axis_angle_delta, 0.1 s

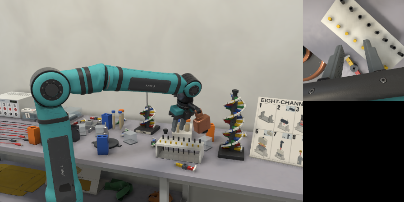R 533 -179 155, 11 30 -95, 94 -34 0, 35. Base. Camera -494 -777 590, 78 57 -25, 58 -81 -1

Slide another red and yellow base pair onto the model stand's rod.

position: -3.7 -6.1 -2.9; rotation: 0.02 0.11 0.99 10.6
base: 0.0 0.0 0.0
